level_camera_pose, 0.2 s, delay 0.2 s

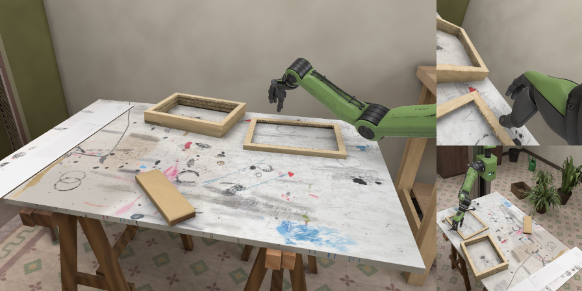R 223 467 1228, -2 98 22, -21 -22 95, 47, tips 15 16 124, 24 77 125, 6 78 125, -10 41 66. Camera 546, 0 47 88, 100 0 0
R556617557498598522479478595047t500500500i500500500m500500500r500500500

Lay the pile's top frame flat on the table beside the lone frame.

R543615556498595532452471583047m499500500r500500499
